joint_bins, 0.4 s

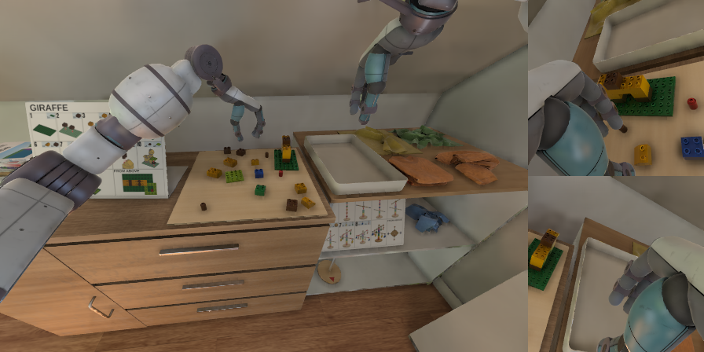R joints 148 46 -84 112 79 -89 66, 722 -121 1132, 0 0 -100, 100 0 0, 44, tips 21 26 154, 30 90 155, 5 90 154. L joints 109 43 -49 91 80 -82 -5, 843 196 993, 0 1 -100, -69 72 1, 45, tips 22 -25 153, 30 -91 154, 5 -91 154. Torso joints 289. Base. Camera 261 18 1254, 79 16 -59, 20 -98 0

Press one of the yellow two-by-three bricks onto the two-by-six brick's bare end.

127 128 128 128 128 128 128 94 128 128 128 128 128 128 128 128 128 113 162 131 167 108 134 186 97 128 128 128 128 128 128 128 128 128 129 128 128 128
